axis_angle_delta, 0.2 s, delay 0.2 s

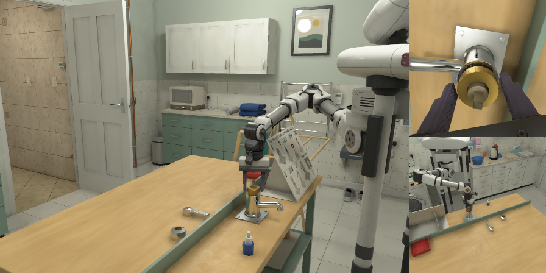R 541 221 937, -1 0 -100, 67 74 0, 55. Base. Camera -361 1059 1407, 81 -55 -21, -56 -83 0

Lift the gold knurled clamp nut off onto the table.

position: 0.0 0.0 0.0; rotation: 0.00 0.00 1.00 6.0; gripper: 3.7
base: 0.0 0.0 0.0
